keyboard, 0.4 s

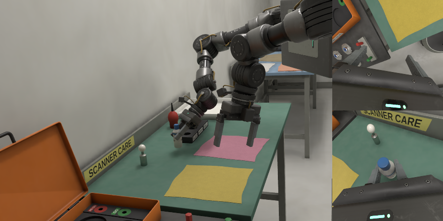R -15 542 1556, -72 64 -26, -34 0 94, 35. L 161 414 1076, -26 97 -5, 87 25 42, 110. Base. Camera 625, -3 27 96, 99 10 0

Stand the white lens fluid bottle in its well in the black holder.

R> d19 r31 w74 e6 x35
